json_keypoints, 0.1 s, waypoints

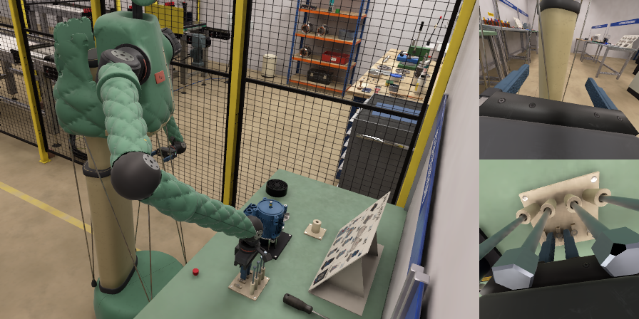R 598 -441 26, 0 0 -100, -34 -94 0, 18. L -27 353 -4, -38 -92 4, -92 37 -10, 110. Base. Camera 656 -1449 1036, -10 88 -47, 99 15 7
{"right": {"points": [598.1, -441.3, 145.6, 604.4, -423.1, 25.6, 591.4, -459.1, 25.6]}, "left": {"points": [18.2, 463.9, -7.8, -87.2, 377.3, -10.4, 32.5, 328.6, 3.2]}, "base": [0.0, 0.0, 0.000]}

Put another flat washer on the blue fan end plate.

{"right": {"points": [597.8, -441.6, 145.5, 603.3, -427.1, 25.6, 593.2, -455.4, 25.4]}, "left": {"points": [18.4, 463.5, -8.2, -87.0, 376.9, -10.3, 32.8, 328.3, 3.3]}}
